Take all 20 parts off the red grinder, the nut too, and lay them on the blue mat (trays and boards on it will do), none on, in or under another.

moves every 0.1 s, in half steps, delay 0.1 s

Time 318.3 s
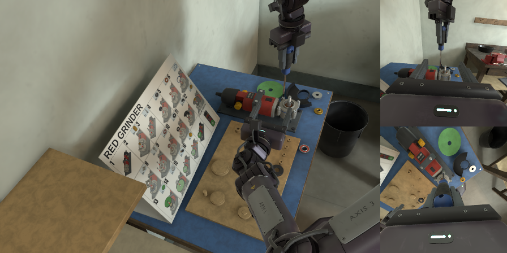C549 R555673451501600494596500527032e618582486 L540678414543500590590500457075e527633286

R501498498500618500500
R501498498500618500500e507508502
R500498500500616500500e500494498
R500498500500616500500e495492497
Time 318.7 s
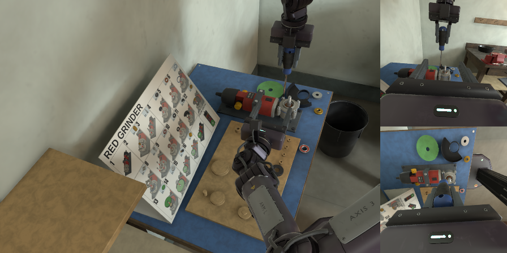C549 R555673451496600495582500442032e621583486 L540678414543500590590500457075e527633286

R500498500500612500500
R502502500500584500500
R502506500500550500500
R501508498500524500500
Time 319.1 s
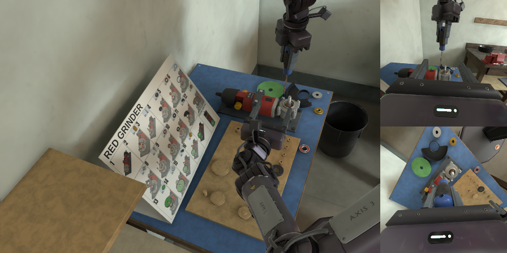C549 R555673451494600499524500403032e621584487 L540678414543500590590500457075e527633287

R501508498500500500500e489498497
R501506498500452500500e491494496
R503506497500406500500
R503506497500386500500e495490497
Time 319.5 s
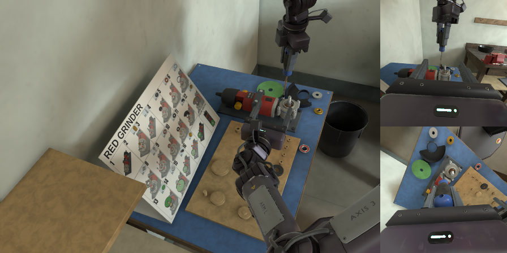C549 R555674451495600498541500409032e620583486 L540678414543500590590500457075e527633287

R504506499500382500500
R504506499500382500500
R504506499500382500500
R504506499500382500500e482484494
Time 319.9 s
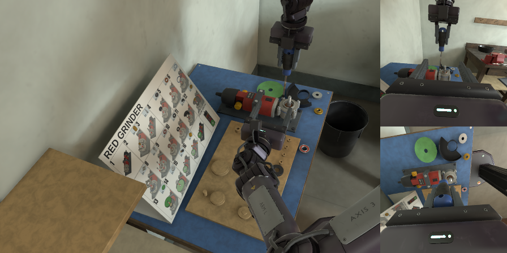C549 R555674451498600494596500473032e618581486 L540678414543500590590500457075e527633287

R506506499500382502500
R506506499500382502500
R504506499500382500500
R502506501500382500500
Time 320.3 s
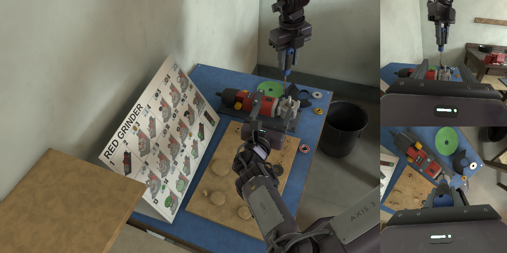C549 R555674451503600495582500558032e615577484 L540678414543500590590500457075e527633287

R502506501498382500500
R504506501499382502500e483482488
R504506499499382502500
R502506500499382502500
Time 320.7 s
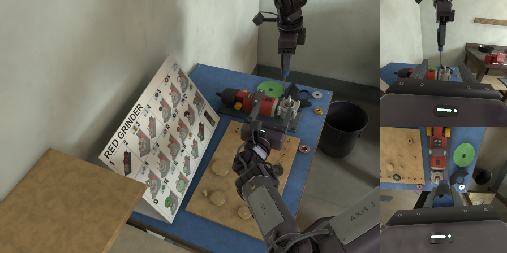C549 R556674451506600499508500600032e612573482 L540678414543500590590500457075e527633287

R502506500500382500500
R500506500498382500500
R502506500498382500500e500500500
R502506500498380500500
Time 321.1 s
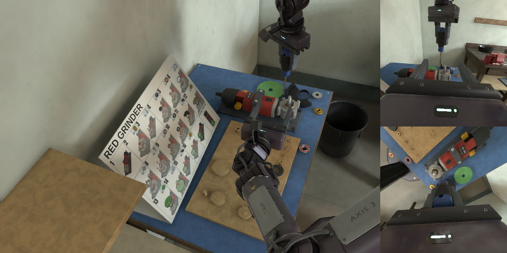C549 R555674452505600504428500570032e610571481 L540678414543500590590500457075e527633287

R502506500498382500500
R502506500498382500500e507500502
R501506498498390500500
R501506498500432498500
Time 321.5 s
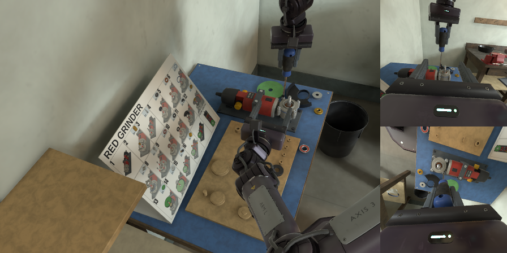C549 R555674452499600506401500489032e612570481 L540678414543500590590500457075e527633287

R501506498500474498500
hold
R504506499498498500500
hold
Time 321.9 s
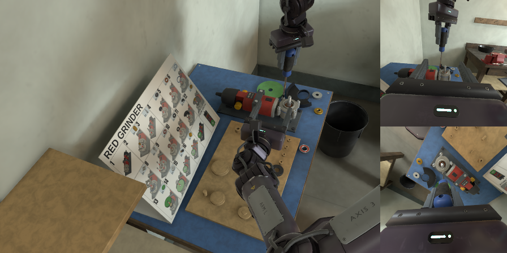C549 R555674452499600506405501469032e612570481 L540678414543500590590500457075e527633287

hold
R504498499500526500500
R504492499500558500500
R504490499500586500500
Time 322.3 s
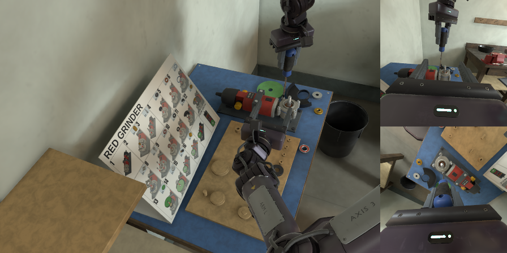C549 R555674452499600506401500483032e612571481 L540678414543500590590500457075e527633286

R503492497500606500500
R505498497500614500500e490510501
R503498497500616500500
R503498497500616500500
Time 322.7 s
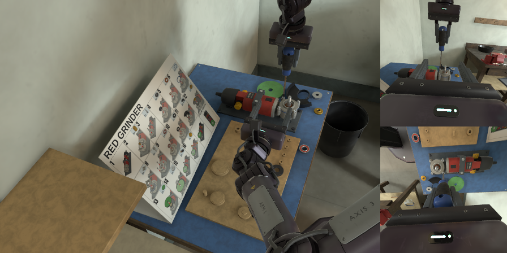C549 R556673452504600504419501559032e612573482 L540678414543500590590500457075e527633286

R503498497500618500500
R503500497500618500500e501514504
R501500498502616500500
R501498496502616500500
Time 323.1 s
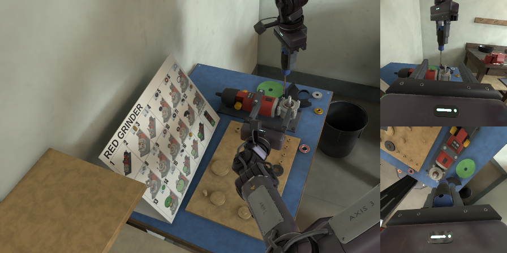C549 R556673451506600499496501600032e613577483 L540678414543500590590500457075e527633286

R501498496500618502500
R501498498500618502500e514516507
R501498498500616500500
R500498498500616500500e509510504
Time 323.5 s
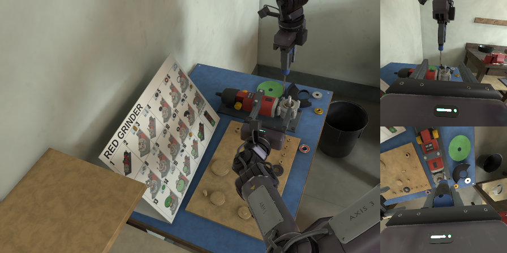C549 R555673451503600495575501566032e617581485 L540678414543500590590500457075e527633286

R500498498500618500500e506494499
R500498498500618500500
R501498498500616500500
R502498500500616498500e505508503
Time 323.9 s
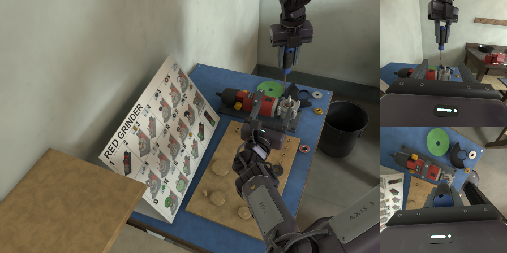C549 R555672451498600494599501483032e620582486 L540678414543500590590500457075e527633286

R500498500500618500500
R500498500500618500500
R502500500500612500500
R502502500500582500500e491502498
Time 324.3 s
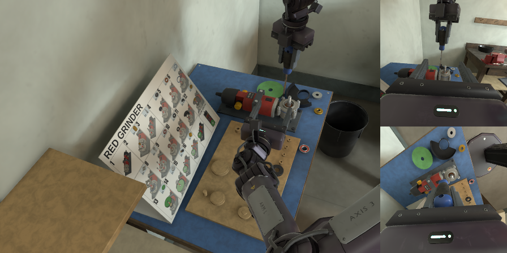C549 R555673451495600497549500413032e621584487 L540678414543500590590500457075e527633286

R501506498500550500500
R501506498500524500500
R501508498500500500500
R503506497500452500500
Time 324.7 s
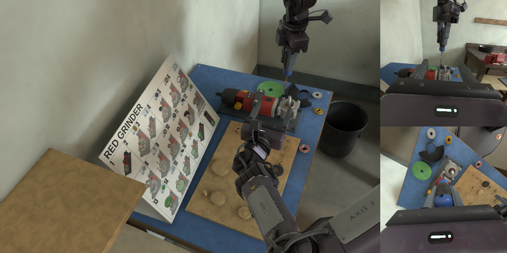C549 R555674451494600499518500402032e620584487 L540678414543500590590500457075e527633287

R503506497500406500500
R504506499500386498500e493492498
R504506499500382498500
R504506499500382500500
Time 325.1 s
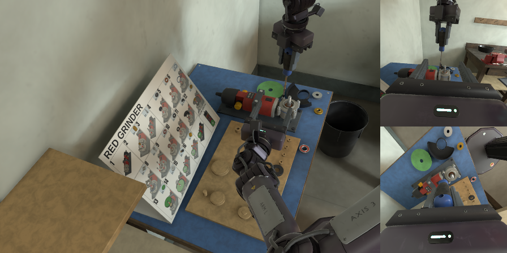C549 R555674451496600495576500435032e620583486 L540678414543500590590500457075e527633287

R506506499500382500500e484484494
R506506499500382502500
R504506499500382502500
R504506499500382500500
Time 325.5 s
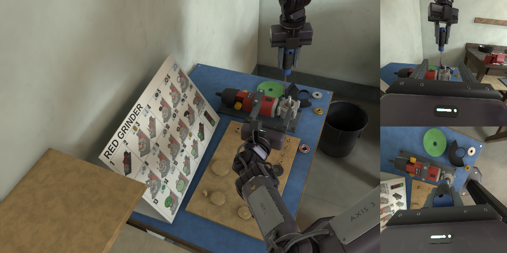C549 R555674451501600494599500517032e617580485 L540678414543500590590500457075e527633286

R504506499500382500500e477484491
R504506499500382502500
R502506501498382500500
R502506501498382500500
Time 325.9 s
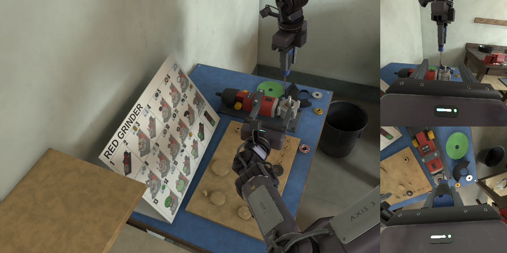C549 R556674451505600497550500587032e613576483 L540678414543500590590500457075e527633287

R502506501499380502500
R502506500499380502500
R502506500500382500500e487482491
R502506500498382500500
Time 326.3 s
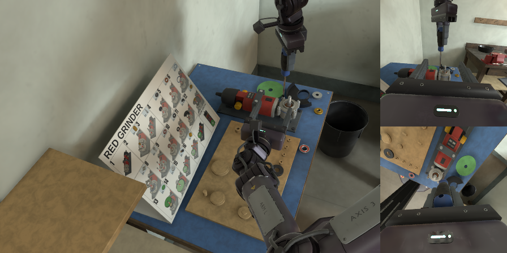C549 R556674452506600502464500593032e611573481 L540678414543500590590500457075e527633287

R502506500498382500500
R502506500498382500500
R501506498498382500500e505504503
R500506498498382500500e508512506
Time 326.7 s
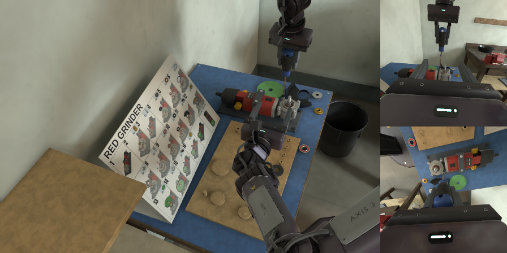C549 R555674452502600506405500532032e611571481 L540678414543500590590500457075e527633287

R501506498498390500500
R501506498498430500500
hold
hold
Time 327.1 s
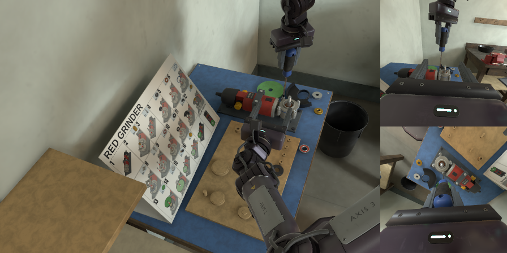C549 R555674452498600506405500470032e613571482 L540678414543500590590500457075e527633286

hold
R504498499498524500500
R504492499498556500500
R503490497500584500500
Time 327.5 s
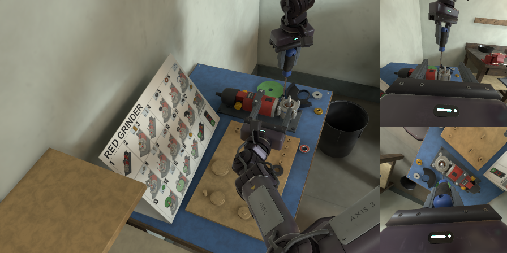C549 R555673452499600506401500483032e613572482 L540678414543500590590500457075e527633286

R503492497500606500500
R503496497500614500500e490510501
R503498497500616500500
R503500497500618500500
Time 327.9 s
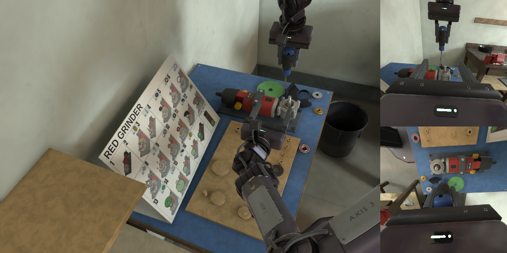C549 R555672452504600504419501559032e612575482 L540678414543500590590500457075e527633286

R503500497500618500500
R503498497500618500500e500512502
R503498497502616500500
R501498498502616500500e502500501
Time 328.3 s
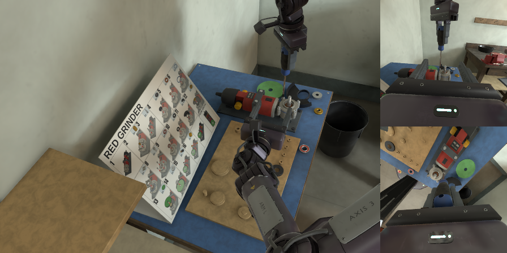C549 R556672451506600499496501600032e613578484 L540678414543500590590500457075e527633286

R501498498500618500500e506496500
R500498498500618500500
R501498496500616500500
R501498498500616500500e512512505
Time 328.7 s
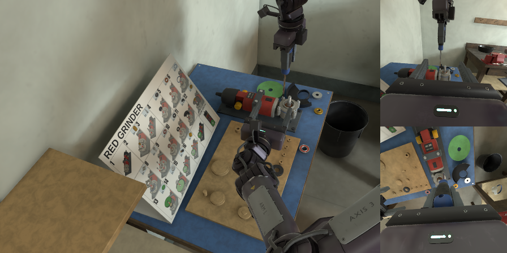C549 R555672451504600495575500566032e617580485 L540678414543500590590500457075e527633286

R500500498500618500500
R500498498502618500500
R501498498502616500500
R500498498500616500500e505512503
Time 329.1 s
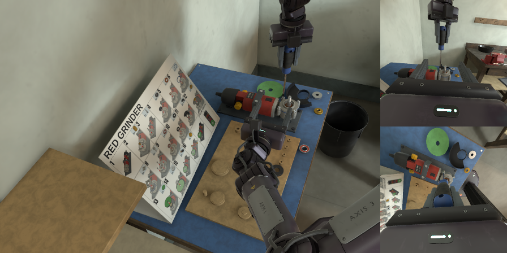C549 R555672451499600495599500483032e620583486 L540678414543500590590500457075e527633286

R500498500500618500500e502502501
R502498500500618500500e500488498
R502500500500612500500
R500502498500582500500
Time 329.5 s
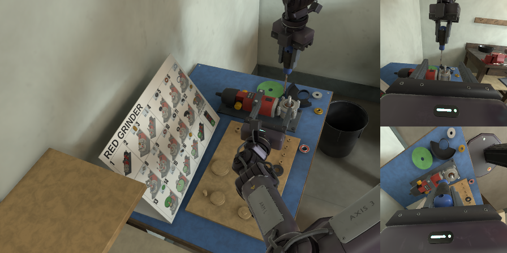C549 R555672451495600497549500413032e621582486 L540678414543500590590500457075e527633286

R501506498500550500500
R502506500500524500500
R504506499500500500500
R503506497500452500500e493494498
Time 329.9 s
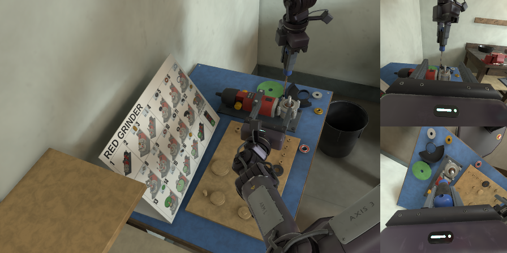C549 R555674451494600499518500402032e620584487 L540678414543500590590500457075e527633286

R503506497500406500500
R503506497500386498500
R504506499500382498500e486492495
R504506499500382500500
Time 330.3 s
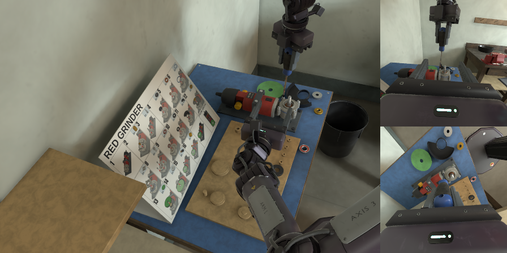C549 R555673451496600496576500434032e620582486 L540678414543500590590500457075e527633287

R506506499500382502500e486486493
R506506499500382502500
R504506499500382500500
R504506499500382500500
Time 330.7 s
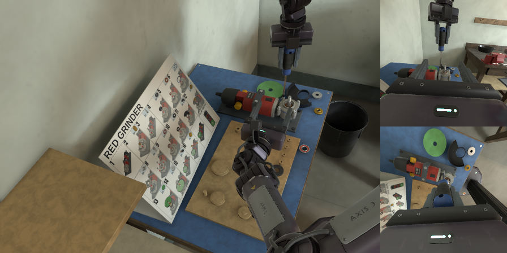C549 R555673451501600494599500517032e617578485 L540678414543500590590500457075e527633287

R504506499500382502500
R504506501500382502500
R502506501498380500500e481484490
R502506501498382500500
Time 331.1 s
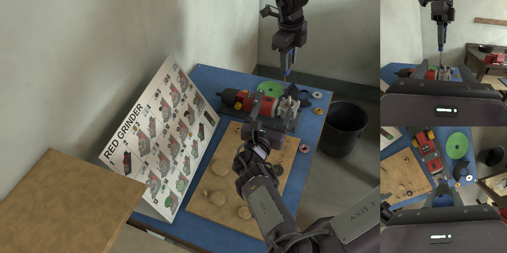C549 R556673451505600497550500587032e613575483 L540678414543500590590500457075e527633287

R502506500499382502500
R502506500499382502500e487480489
R502506500498382500500
R502506500498382500500
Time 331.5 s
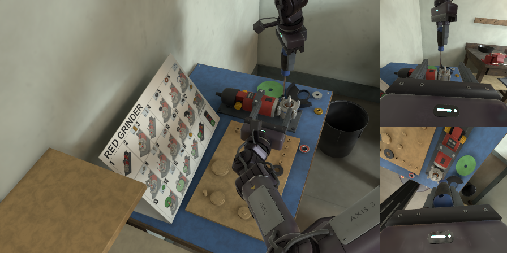C549 R556673452506600502465500594032e610571481 L540678414543500590590500457075e527633287

R502506500498380500500e498504500
R502506500498380500500
R502506500498382500500e505508505
R501506498498382500500
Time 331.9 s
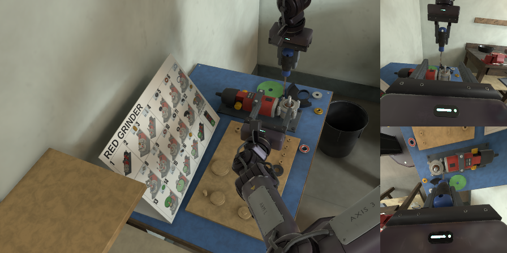C549 R555673452502600506405500532032e611570481 L540678414543500590590500457075e527633287

R501506498498390500500
R501506498498432499500
R501506498498474499500
hold
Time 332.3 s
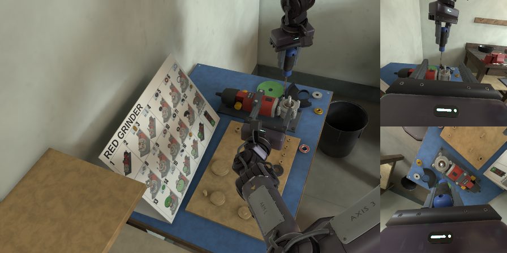C549 R555673452499600506404501470032e612570481 L540678414543500590590500457075e527633287

hold
R504498499498526500500
R506492499498558500500
R505490497500586500500e491504498
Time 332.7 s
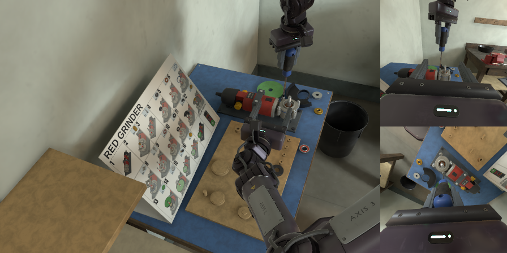C549 R555673452499600506401500483032e613571481 L540678414543500590590500457075e527633287

R503492497500606500500e486502495
R503496497500614500500
R503498497500616500500
R503500497500616500500
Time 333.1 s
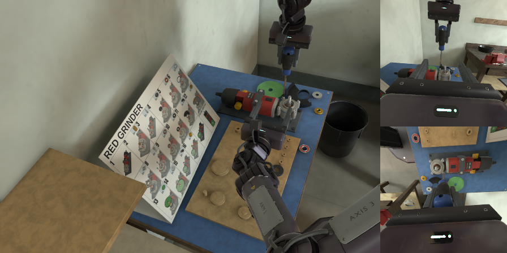C549 R556672452504600504419501559032e612573482 L540678414543500590590500457075e527633286

R501500498502616500500
R501498498502618500500e501514506
R503498497500618500500
R503498497500618500500
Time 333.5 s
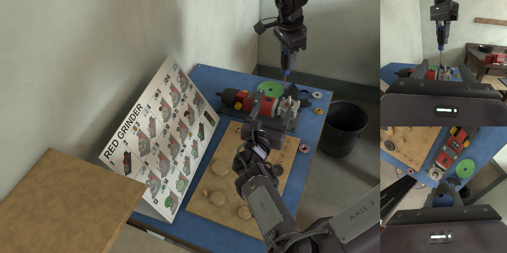C549 R556672451506600500496501600032e613577483 L540678414543500590590500457075e527633286

R501498498500616500500e507512504
R501498498502616500500
R501498496502618500500
R499500496500618500500
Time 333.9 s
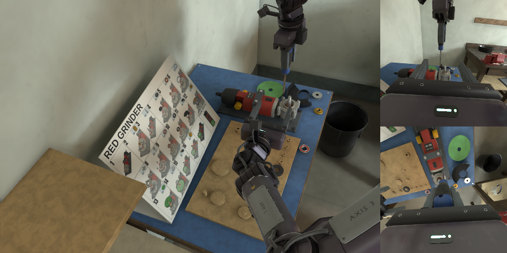C549 R556672451504600495575500566032e616580485 L540678414543500590590500457075e527633286

R500500498500616500500e512512505
R502498500500616500500e508494500
R500496498502618500500
R500498498500618500500e504504501
